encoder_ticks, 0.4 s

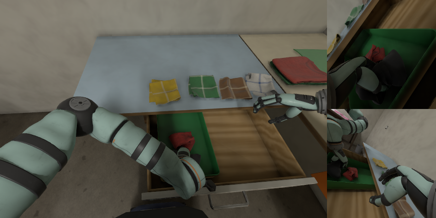R joints -15 84 30 114 146 -64 -27, 425 -354 218, 3 31 -95, 63 73 26, 44, tips 12 11 105, 18 67 105, 4 68 105. L joints 95 10 -98 110 73 -106 150, 348 -104 26, -10 2 -99, -97 21 10, 16, tips 13 -24 105, 18 -51 106, 3 -53 105. Torso joints 128. Base. Head -5 38. Camera 226 -10 567, 57 -7 -82, -8 -100 2
1882,3009,2389,3344,3707,1324,1745,44,12,11,105,18,67,105,4,68,105,3125,2163,933,3297,2876,846,3759,16,13,-24,105,18,-51,106,3,-53,105,128,0,0,2048,1991,2481

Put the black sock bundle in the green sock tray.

1882,3009,2389,3344,3707,1324,1745,43,13,12,105,18,68,105,4,68,105,3125,2163,935,3295,2876,848,3756,16,13,-24,104,18,-53,105,3,-55,105,128,0,0,2048,1991,2481
